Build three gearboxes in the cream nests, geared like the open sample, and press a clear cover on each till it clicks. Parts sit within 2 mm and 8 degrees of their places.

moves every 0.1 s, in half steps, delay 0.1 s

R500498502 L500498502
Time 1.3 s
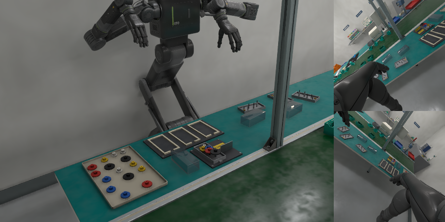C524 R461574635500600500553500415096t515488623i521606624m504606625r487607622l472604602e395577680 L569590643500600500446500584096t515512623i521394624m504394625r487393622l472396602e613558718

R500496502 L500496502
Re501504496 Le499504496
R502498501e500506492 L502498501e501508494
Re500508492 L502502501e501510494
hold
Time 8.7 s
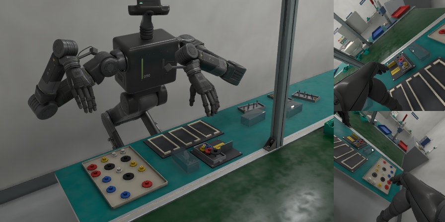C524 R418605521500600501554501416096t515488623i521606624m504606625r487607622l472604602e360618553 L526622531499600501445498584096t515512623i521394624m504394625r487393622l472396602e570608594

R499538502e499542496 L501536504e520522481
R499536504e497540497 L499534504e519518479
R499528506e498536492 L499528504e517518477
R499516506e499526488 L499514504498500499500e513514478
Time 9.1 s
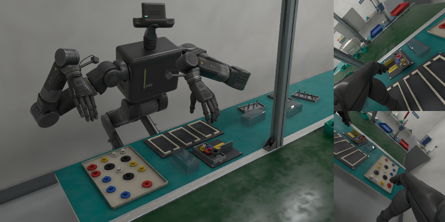C524 R418614521500600501554501416096t515488623i521606624m504606625r487607622l472604602e360627552 L526630531499600501445498584096t515512623i521394624m504394625r487393622l472396602e574613590

R499504504498500499500e499514494 L499500504e507502486
R499496504
hold
hold
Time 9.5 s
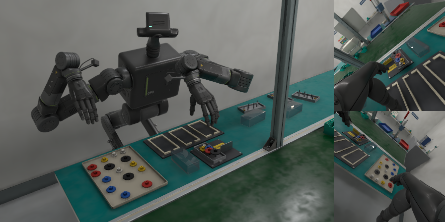C524 R418615522500600500554500416096t515488623i521606624m504606625r487607622l472604602e360630550 L526631532500600500445500584096t515512623i521394624m504394625r487393622l472396602e576614587

hold
hold
hold
Li501500500m501500500r500516501l500505502
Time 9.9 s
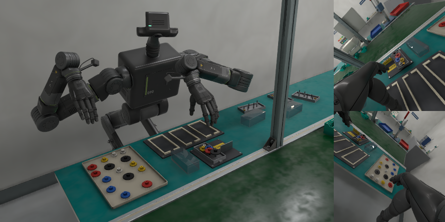C524 R418616522500600500554500416096t515488623i521606624m504606625r487607622l472604602e360630550 L525632532500600501445500584096t515512623i521394624m504394625r487393622l472396602e576614587

Li502500500r500544493l502529507
Lm502500500r502563465l506558492
Li502500500r503550448l507560464
Lr502522455l505536455
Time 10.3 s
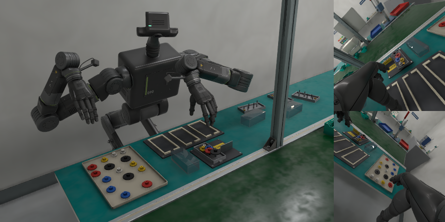C524 R418616522500600500554500416096t515488623i521606624m504606625r487607622l472604602e360630550 L525632532500600500445500584096t515512623i523395624m505394625r488437614l473425609e576614587

Lr501504479l501509465
Ll500500487
Lr500500498l501500498
Ri499500500m500496500 Lr500500496l501500497
